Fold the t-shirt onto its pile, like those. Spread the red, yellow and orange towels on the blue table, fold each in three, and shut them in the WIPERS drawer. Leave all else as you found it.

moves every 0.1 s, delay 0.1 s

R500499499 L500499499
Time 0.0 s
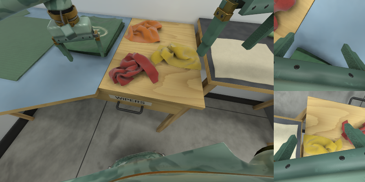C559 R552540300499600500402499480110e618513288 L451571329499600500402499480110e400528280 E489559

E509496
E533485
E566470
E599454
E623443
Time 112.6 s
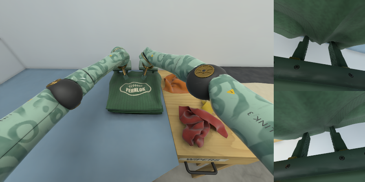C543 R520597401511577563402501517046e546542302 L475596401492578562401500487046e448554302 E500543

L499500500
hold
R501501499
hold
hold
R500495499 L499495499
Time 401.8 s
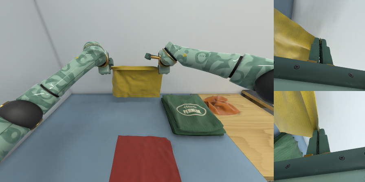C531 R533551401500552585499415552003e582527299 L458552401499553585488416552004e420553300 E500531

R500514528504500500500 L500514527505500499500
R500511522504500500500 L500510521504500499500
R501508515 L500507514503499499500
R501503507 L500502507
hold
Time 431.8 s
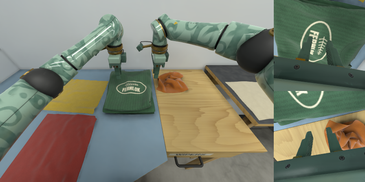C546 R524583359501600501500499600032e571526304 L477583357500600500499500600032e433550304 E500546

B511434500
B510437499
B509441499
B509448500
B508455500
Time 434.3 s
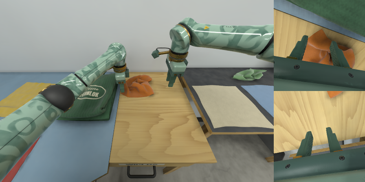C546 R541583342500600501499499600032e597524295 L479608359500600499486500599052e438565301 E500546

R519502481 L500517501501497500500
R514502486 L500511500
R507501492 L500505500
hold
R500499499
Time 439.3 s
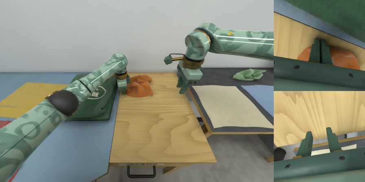C546 R550584333500600500499500600032e607525289 L479618360500600500482500598002e439569300 E500546

L501495499
L502488499
L504479498
L505472496
L506467495501500501500
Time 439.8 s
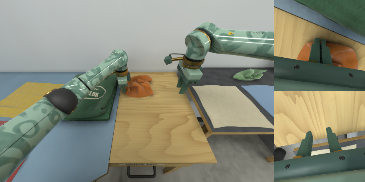C546 R550584333500600500499500600032e607525288 L480612359500600500482500598002e439567300 E500546

L507464494501501502500
L509463493502501502500
L511463492503502503500
L512464490504502503500
L513465489504502503500
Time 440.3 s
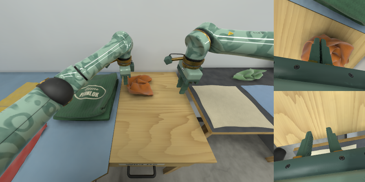C546 R550584333500600500499500600032e608525288 L485593356496600505484494599002e438558303 E500546

L512465488504502503500
L512465488504502503500
L510465487504502502500
L508464487505502502500e497466501
L506464486506502502500e495465500
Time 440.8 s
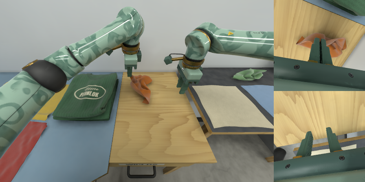C546 R550584333500600500499500600032e607525288 L491574349491599514488485598002e439544305 E500546

L506465485507502502500
L506466484508501502500
L505465484509501502500
L505465483509502502500
L504466482508502502500e498463491
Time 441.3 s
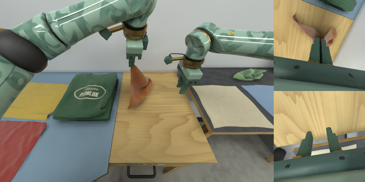C546 R550584333500600500499500600032e607525288 L494555341488595529492470595002e436527304 E500546

L503469483507501502500
L502471484507501502500
L501478487505501502500
L501485491503501501500
L501492495502501500500
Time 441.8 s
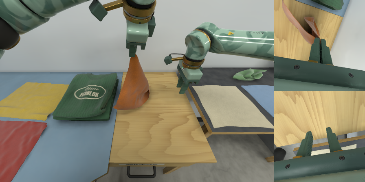C546 R550584333500600500499500600032e607525288 L495541333485590540495459591002e435511299 E500546

hold
hold
hold
hold
hold
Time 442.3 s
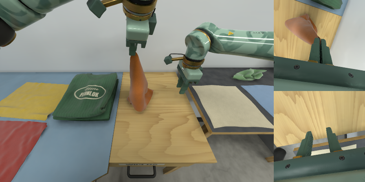C546 R550584333500600500499500600032e607525288 L496540332486590541496458590002e435509298 E500546

hold
hold
hold
hold
hold
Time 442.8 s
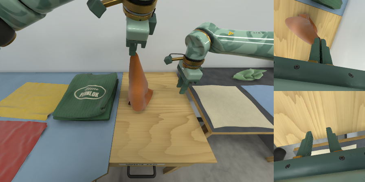C546 R550584333500600500499500600032e607525288 L496540332486590541496458590002e435509298 E500546

hold
hold
hold
hold
hold
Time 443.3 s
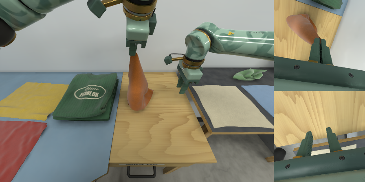C546 R550584333500600500499500600032e607525288 L496540332486590541496458590002e435509298 E500546

hold
hold
hold
hold
hold
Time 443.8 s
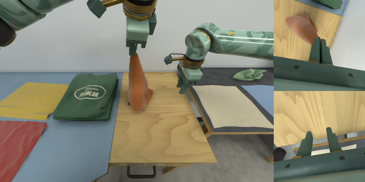C546 R550584333500600500499500600032e607525288 L496540332486590541496458590002e435509298 E500546

hold
hold
hold
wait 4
L498493499501502501500
L497485499502505502500
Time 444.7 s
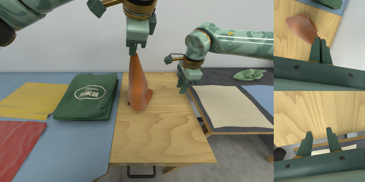C546 R550584333500600500499500600032e607525288 L496540332486590541496458590002e435509298 E500546

L497477498503508503500
L496473498504511504500e495485492
L495469498505513505500e492483490
L494468497506514505500e491484490
L494471497506514505500e491488492
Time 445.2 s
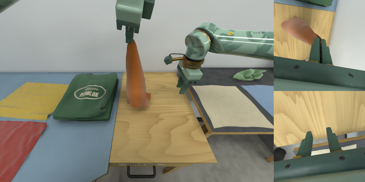C546 R550584333500600500499500600032e607525288 L494528332488586549514453587002e433503295 E500546

L494475498505514505500e490493494
L494479498504514507500e492493494
L494483498503514508500e493493494
L494485497503514509500
L494486497502513509500e494496496
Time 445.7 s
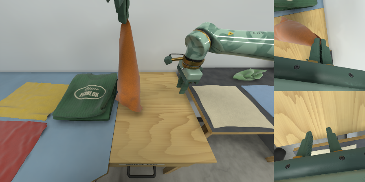C546 R550584333500600500499500600032e607525288 L491515331492581558541449576003e429498291 E500546

L494487497502513509500e495494495
L494488498502513509500e494495495
L494489498502513509500e493497496
L494490498502514509500e493497496
L495490497502514509500
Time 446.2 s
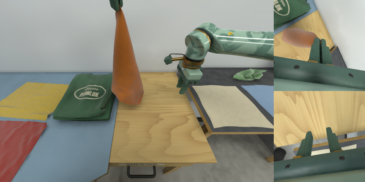C546 R550584333500600500499500600032e607525288 L487509330494578563567456560003e425495289 E500546

L495491497502513509500
L495493498502513508500e493501499
L495494498501514509500e492500498
L495494497501513509500
L496495498501513510500
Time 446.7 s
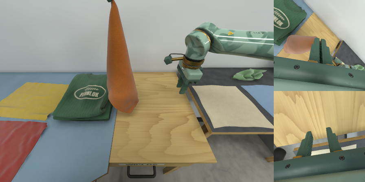C546 R550584333500600500499500600032e608525288 L485505329498575566586468539003e422495288 E500546

L497496498501513510500e496501499
L496497498501512511500e496498497
L496497498500512511500e498498498
L497496498500512511500e498498498
L497497498500512510500e497497497
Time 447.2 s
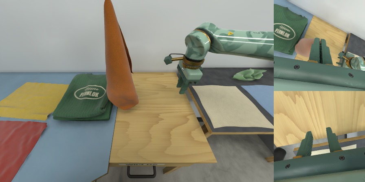C546 R550584333500600500499500600032e608525288 L483503328499574567598486517003e420496287 E500546

L497497498500512510500
L497497498500512511500e497499498
L497498499500512511500e497498497
L498498499500511510500
L498499499500510509500
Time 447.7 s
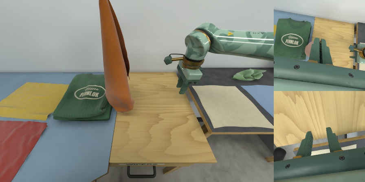C546 R550584333500600500499500600032e607525288 L481502327499574567600506494003e418495286 E500546

L498499499500508507500
L499499499500505505500e499498498
hold
L500499499500501501500
L500500499
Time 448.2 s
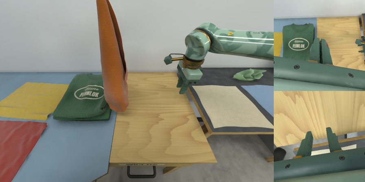C546 R550584333500600500499500600032e607525288 L480501327499574567597517482003e418494286 E500546

hold
hold
hold
hold
hold
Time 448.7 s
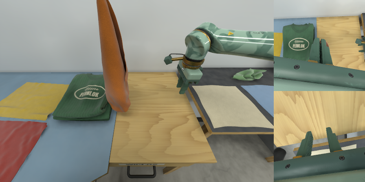C546 R550584333500600500499500600032e607525288 L480502327499575567597518482003e418494286 E500546

hold
hold
hold
hold
E501498
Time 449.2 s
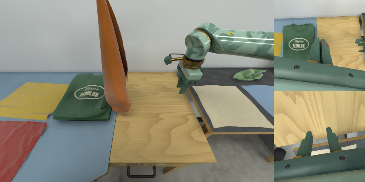C546 R550584333500600500499500600032e607525288 L480502327499575567597518482003e418494286 E500546

E503483
E507458
E511437
E511435
E508454
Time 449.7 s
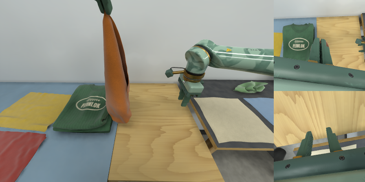C538 R552587330500600500501500600032e609527285 L482504326500575567596518480003e419497286 E501538

hold
hold
hold
hold
hold
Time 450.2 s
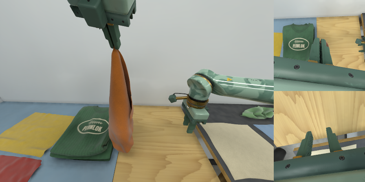C529 R555590328500600500504500600032e610531281 L485508326502575567596518477003e421501287 E503529

hold
hold
hold
hold
hold
